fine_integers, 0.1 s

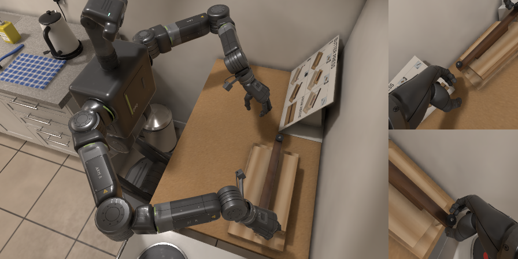R 623 -282 145, -1 -1 -100, 99 17 -1, 39, tips 15 20 124, 24 73 125, 6 74 126, -10 40 66, -21 39 59. L 508 137 201, 1 -1 -100, -98 21 -1, 40, tips 15 -19 124, 24 -75 125, 6 -74 126, -10 -40 66, -21 -39 59. Base. Camera 561 -573 1045, -25 53 -81, 94 34 -6
62265,-28209,14537,-20263,-23965,168,3909,1452,1968,12439,2405,7331,12536,600,7424,12574,-1016,4031,6572,-2135,3891,5920,50795,13737,20103,-19706,24426,-181,3994,1523,-1936,12430,2358,-7465,12539,580,-7395,12553,-968,-3997,6591,-2124,-3903,5910,0,0,0

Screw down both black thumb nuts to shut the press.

62321,-28176,14513,-15515,-27316,58,3912,1442,1941,12438,2407,7381,12534,597,7424,12571,-1019,4031,6580,-2102,3893,5928,50514,13870,20102,-19937,24306,-33,3956,1587,-1892,12432,2355,-7513,12536,577,-7391,12557,-973,-3996,6600,-2095,-3892,5879,-6,-5,1
